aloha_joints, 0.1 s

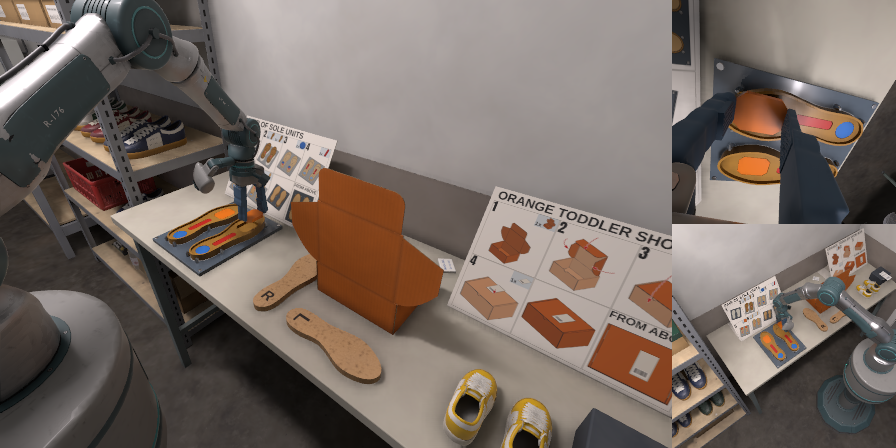R joints -4 58 79 4 51 -70, 650 54 80, -13 4 -99, -94 33 14, 58. Torso joints 303. Base. Camera -56 -511 613, 78 30 -54, 37 -93 1
[-0.066, 1.004, 1.380, 0.066, 0.885, -1.215, 0.64, 0.303, 0.000, 0.000, 0.000]

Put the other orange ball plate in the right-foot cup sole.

[-0.097, 1.036, 1.368, 0.077, 0.869, -1.203, 0.54, 0.303, 0.000, 0.000, 0.000]
